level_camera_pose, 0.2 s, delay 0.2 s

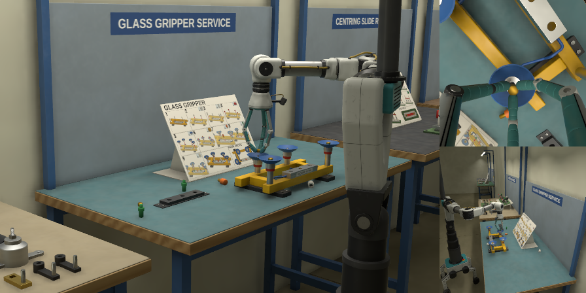R 147 489 2232, 0 100 -1, -36 -1 -93, 11, tips 0 -11 199, 10 6 200, -11 7 199. Base. Camera 618, 0 21 98, 100 -2 0
R537622808500600499464499407011t500500500i500500500m500500500 B500500500

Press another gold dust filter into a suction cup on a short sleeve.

R537623808500600500464500407000t500506498i490495496m508496497
